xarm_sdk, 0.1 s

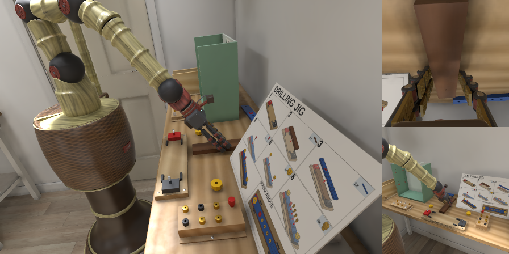R 651 -28 31, 56 17 -81, -29 96 0, 49. Base. Camera 777 -727 488, -29 83 -47, 96 26 -12
arm.set_servo_cartesian([651.0, -28.1, 30.8, 179.7, 35.6, -163.3])
arm.set_gripper_position(316)
base.move(0.0, 0.0, 0.0)

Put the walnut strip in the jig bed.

arm.set_servo_cartesian([651.4, -27.5, 40.0, 179.7, 35.6, -163.3])
arm.set_gripper_position(257)
base.move(-0.1, 0.1, 0.0)
